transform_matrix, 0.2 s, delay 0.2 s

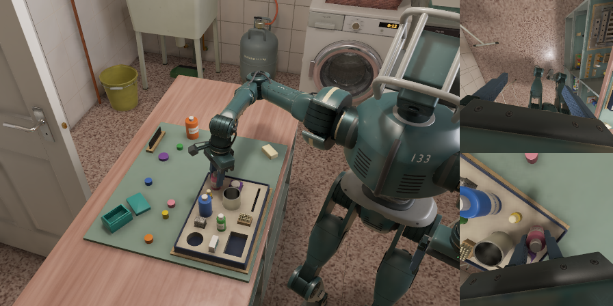R 258 -462 73, 11 -5 -99, -39 -92 0, 32. L 362 206 278, 0 0 -100, 0 -100 0, 110. Base. Camera 962 113 1024, -59 -44 -68, -59 81 -1
right matrix: 0.915 -0.387 0.114 0.258 -0.384 -0.922 -0.049 -0.462 0.124 0.001 -0.992 0.073; gripper: 0.032
left matrix: 1.000 0.001 0.000 0.362 0.001 -1.000 0.000 0.206 0.000 0.000 -1.000 0.278; gripper: 0.110
base: 0.000 0.000 0.000

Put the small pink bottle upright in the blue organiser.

right matrix: 0.915 -0.387 0.115 0.258 -0.384 -0.922 -0.050 -0.462 0.125 0.001 -0.992 0.073; gripper: 0.044
